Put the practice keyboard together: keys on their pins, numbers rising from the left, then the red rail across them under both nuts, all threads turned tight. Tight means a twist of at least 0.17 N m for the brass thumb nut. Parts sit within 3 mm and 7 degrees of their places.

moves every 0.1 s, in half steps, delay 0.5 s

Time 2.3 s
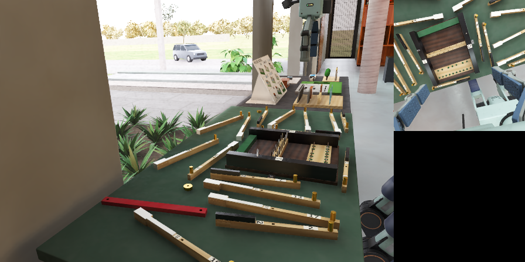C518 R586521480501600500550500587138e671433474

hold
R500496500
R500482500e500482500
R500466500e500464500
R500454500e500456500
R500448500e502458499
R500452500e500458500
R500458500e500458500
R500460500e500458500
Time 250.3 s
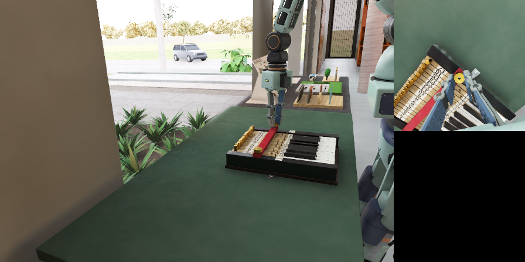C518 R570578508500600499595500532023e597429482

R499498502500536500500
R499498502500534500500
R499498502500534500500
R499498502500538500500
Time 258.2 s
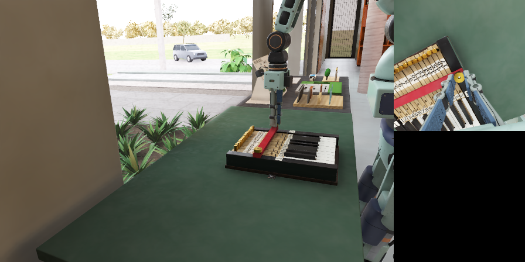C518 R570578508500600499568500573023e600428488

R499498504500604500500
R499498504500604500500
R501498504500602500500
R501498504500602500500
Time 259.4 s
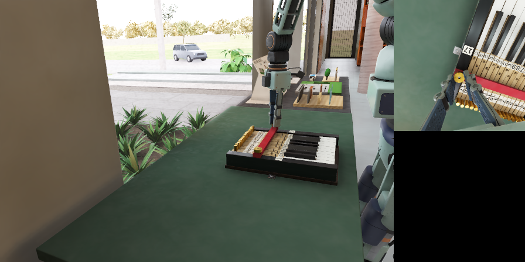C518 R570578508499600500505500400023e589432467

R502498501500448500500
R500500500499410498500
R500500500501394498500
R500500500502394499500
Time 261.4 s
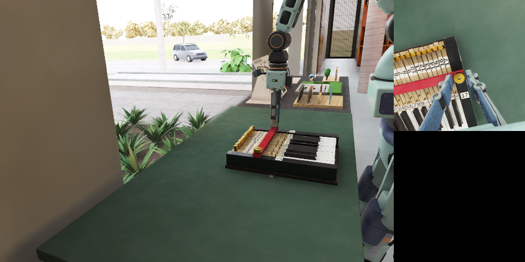C518 R570578508499600500534500594033e602427490

R500500500502394499500
R499502498502394499500
R500502500502394499500
R501500502502394499500
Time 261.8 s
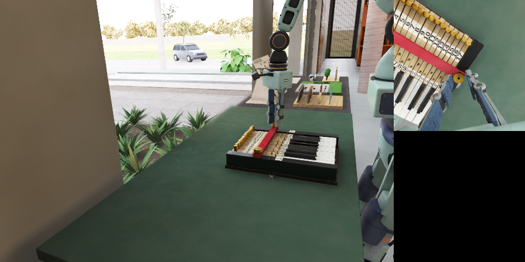C518 R570578508499600500454499589033e605428496

R502500499500394500500
R500500500500396500500
R500500500502422499500
R500502500501454498500
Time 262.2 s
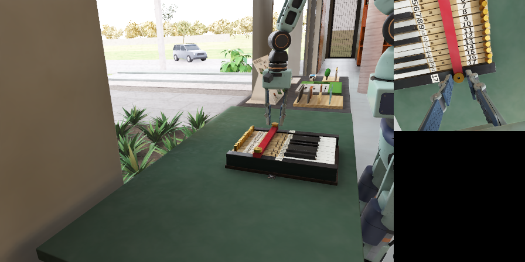C518 R570578508499600500404499528033e609429504

R499502498499478498500
R500500500
hold
R502500499500500500467
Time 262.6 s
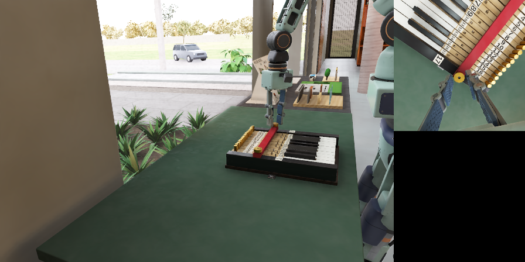C518 R570578508499600500414499449033e614431511

hold
R500500500
hold
hold
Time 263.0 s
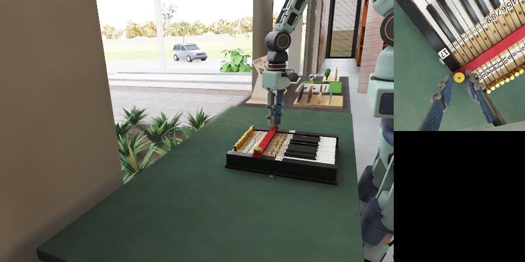C518 R570578508500600500427500432033e615432514

hold
hold
hold
R500500500500544500500
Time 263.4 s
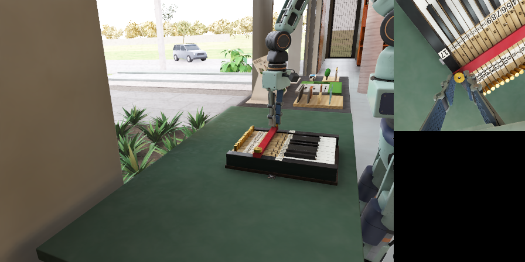C518 R570578508500600500427500432023e615432514

R500500500500588500500
R500500500500602500500
R500500500500602500500
R500500500500602500500
R498500501500602500500
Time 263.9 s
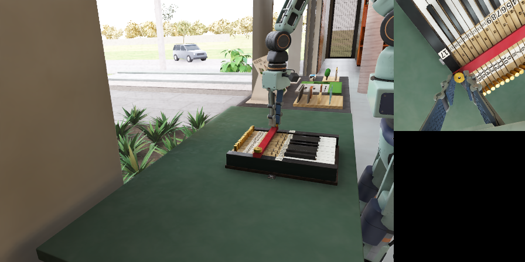C518 R570578508500600500424500435023e614432512

R498500501500602500500
R498500501500602500500
R498498501500604500500
R498498501500602500500
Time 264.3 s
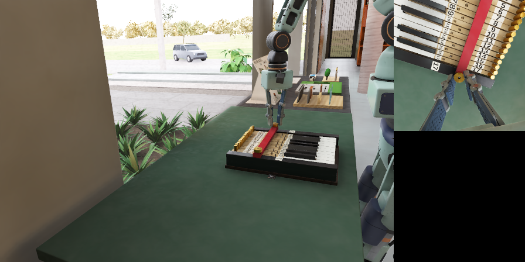C518 R570578508500600500400500507023e610430505

R496498501500602500500
R496498501500602500500
R496498501500604500500
R497498503500602500500
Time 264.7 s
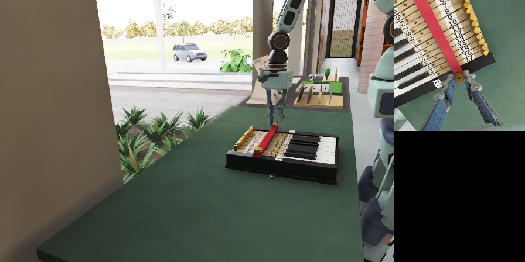C518 R570578508501600500434500575023e606428498

R497498503500602500500
R497498503500604500500
R497498503501602502500
R497498503501602502500
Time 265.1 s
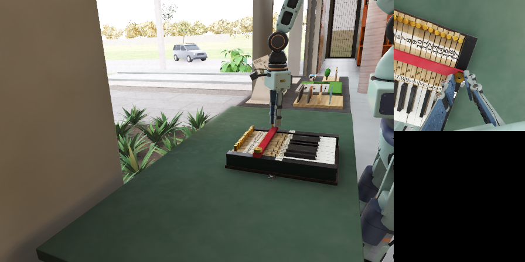C518 R570578508501600500507500600023e602428492

R497498503500604500500
R499498504500604500500
R499498504500602500500
R499498504502602499500
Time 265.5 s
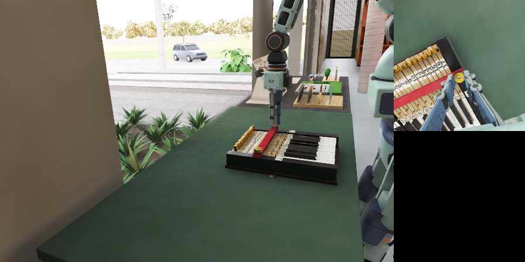C518 R570578508501600499569500573023e600428488

R499498504502602499500
R501498504502604499500
R501498504502604499500
R501498502500602500500
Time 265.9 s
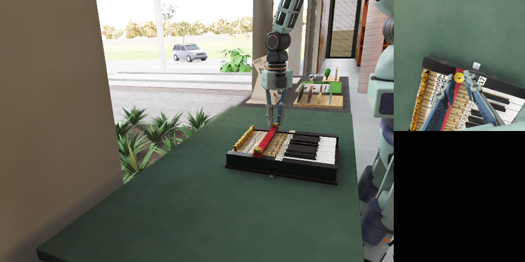C518 R570578508501600499600499503023e596429482

R501498502500602500500
R501498502499594498500
R501498502499558498500
R501498502500520500500
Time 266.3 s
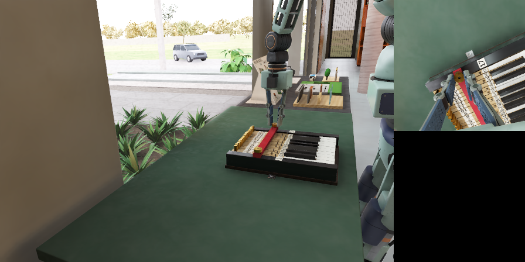C518 R570578508500600499573499431023e593430475

hold
hold
R501498502500496500510
R501498502502484499500
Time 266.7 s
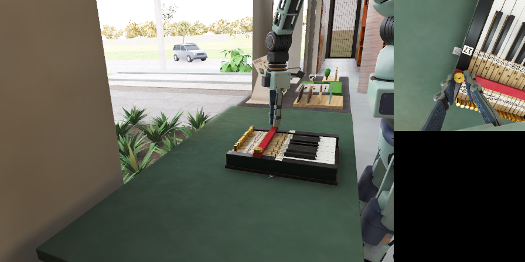C518 R570578508500600499505499400023e589432468

R502498501502448499500
R501500498500412500500
R499500498500396500500
R500500500500392500500
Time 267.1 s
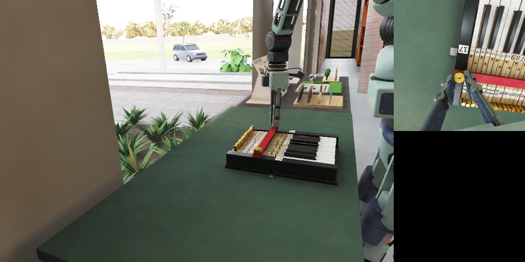C518 R570578508500600499496499400023e588433467

R500500500500392500500
R500500500501392502500
R500500500500394500500
R500500500500392500500
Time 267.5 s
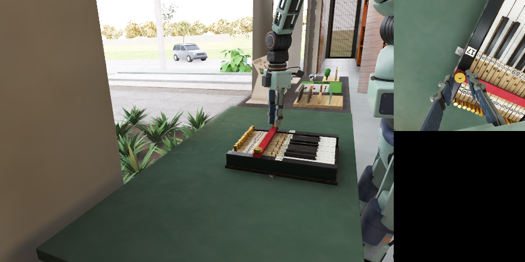C518 R570578508500600500542500409033e591431472

R500500500500394500500
R500500500500392500500
R500500500500392500500
R500500500501394502500
